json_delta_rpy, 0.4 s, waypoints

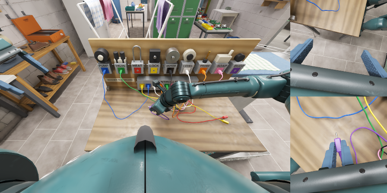R 400 -40 117, 28 40 -87, 81 -59 0, 12. L 380 402 324, 0 -44 -90, -100 0 0, 110. Base. Head 0 49. Camera 107 0 543, 66 0 -75, 0 -100 0

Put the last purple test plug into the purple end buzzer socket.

{"right": {"position": {"x": 41.1, "y": -150.2, "z": 34.8}, "rotation": {"roll": 0.0, "pitch": 0.0, "yaw": -14.4}, "grip": 0.00}, "left": {"position": {"x": -0.1, "y": 0.0, "z": 0.1}}, "base": {"forward": 0.0, "left": -0.2, "turn_left": 0.0}}
